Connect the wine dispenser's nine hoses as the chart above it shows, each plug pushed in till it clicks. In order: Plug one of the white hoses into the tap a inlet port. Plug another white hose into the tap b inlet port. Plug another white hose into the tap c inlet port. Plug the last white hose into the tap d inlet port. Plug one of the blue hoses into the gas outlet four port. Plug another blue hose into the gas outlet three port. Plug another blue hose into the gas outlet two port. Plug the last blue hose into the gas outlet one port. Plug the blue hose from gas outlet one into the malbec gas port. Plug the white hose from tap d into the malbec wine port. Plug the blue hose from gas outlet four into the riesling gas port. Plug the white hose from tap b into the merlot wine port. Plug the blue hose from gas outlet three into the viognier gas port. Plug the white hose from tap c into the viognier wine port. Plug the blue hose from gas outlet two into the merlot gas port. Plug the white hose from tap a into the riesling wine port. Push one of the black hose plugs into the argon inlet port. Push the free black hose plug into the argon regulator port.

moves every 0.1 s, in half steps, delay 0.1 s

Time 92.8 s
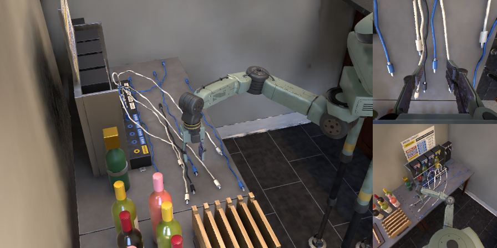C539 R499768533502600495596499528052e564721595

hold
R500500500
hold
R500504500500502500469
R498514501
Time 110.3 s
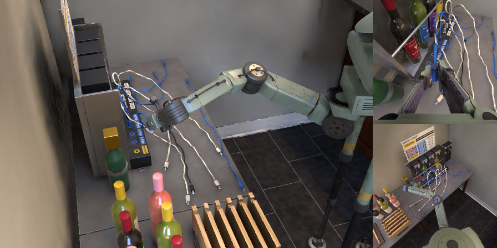C539 R457733548451562562578499562014e557698569

R482488554524478521500e518530572
R480494557523478524500e524524571
R479496556521480525500
R481500555521478525500
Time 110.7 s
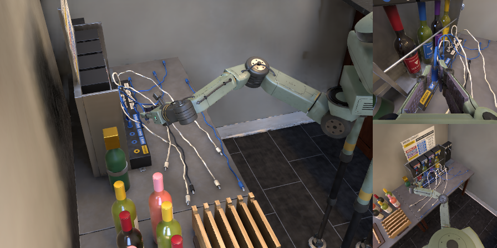C539 R453731560433542562567499574014e562702584

R482504554521478525500
R481506557519478526500
R481508555517478525500
R477512557514476524500
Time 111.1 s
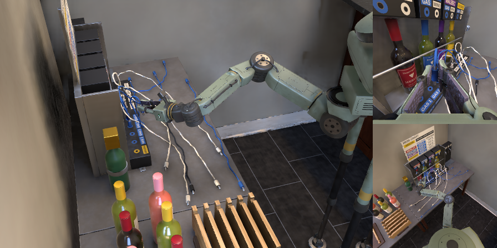C539 R449731570420522555557499582014e567704593

R474522556513472523500
R469548538508468514500
R462572515503464505500
R464586488500462500500
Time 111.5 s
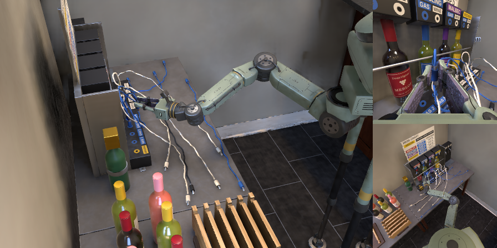C539 R443739581407505536536499593014e574714605

R472586470499466498500e500558512
R479570468498480501500e489546497
R485550474e485540490
R492526491e488524491
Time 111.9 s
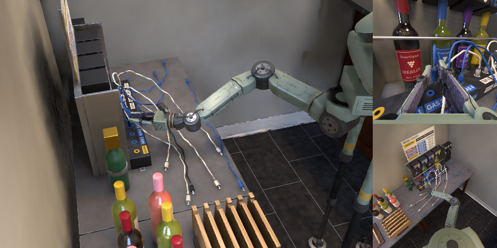C539 R437755574401505516516499599014e573725605

hold
hold
hold
hold
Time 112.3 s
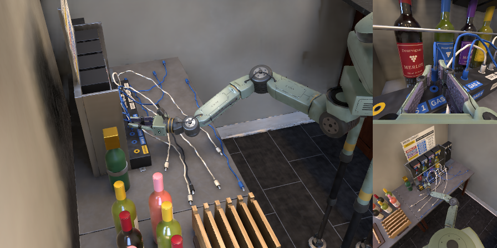C539 R437757574402505518518499598014e572726605

hold
hold
hold
hold
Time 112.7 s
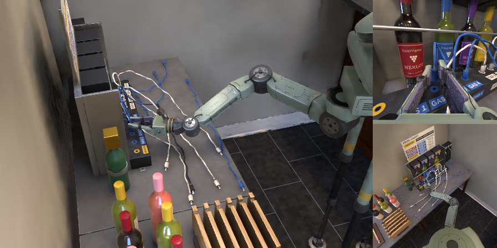C539 R436757574402505518518499598014e572726604

R497510499
R497520499
R499526498
R500524500
R500526500
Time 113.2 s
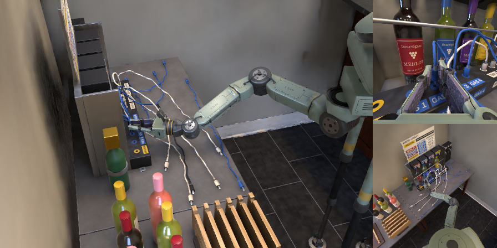C539 R436761574402504518518499598014e571729604

R500534500501498497500
R498540501500498496500
R498544501498500492500
R498554501499500489500
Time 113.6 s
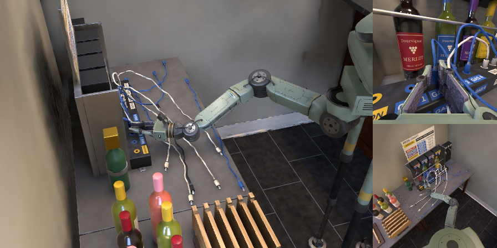C539 R436763574402503517517499599014e571732604

R498564501498500488500
R498564501
R497554499
R497538499499500489500
